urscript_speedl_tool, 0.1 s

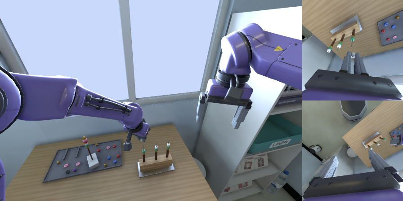R 201 250 301, 0 100 0, -97 0 25, 94. L -42 452 419, 16 92 34, -90 0 43, 14. Base. Camera 699, 0 51 86, 100 0 0

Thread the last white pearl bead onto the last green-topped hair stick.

speedl(in_tool([0.000, 0.000, 0.000, 0.00, 0.00, 0.00]), a=5) # right
rq_move(0) # right
speedl(in_tool([0.000, 0.000, 0.000, 0.00, 0.00, 0.00]), a=5) # left
rq_move(255) # left
set_base([0.000, 0.000, 0.00])
